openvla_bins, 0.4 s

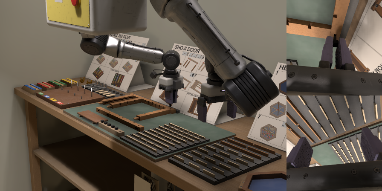R 232 62 1362, 1 96 27, -93 10 -35, 94. L 118 19 1833, 1 96 27, 81 -16 57, 10. Base. Camera 581, -1 -96 -27

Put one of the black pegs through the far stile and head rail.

128 128 128 128 128 128 255 129 135 130 128 128 128 1 128 128 128
